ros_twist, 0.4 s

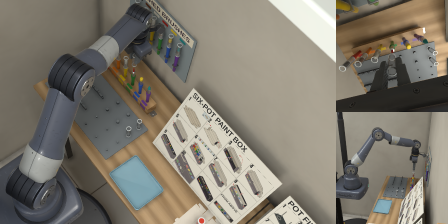R 590 172 230, 0 1 -100, -3 -100 -1, 17. Base. Camera 8 -443 1509, 37 27 -89, 74 -66 11

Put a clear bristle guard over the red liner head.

twist: {linear: {x: -0.003, y: -0.002, z: -0.064}, angular: {x: 0.00, y: 0.00, z: 0.00}}
gripper: {position: 0.014}
cmd_vel: {linear: {x: 0.000, y: 0.000}, angular: {z: 0.000}}
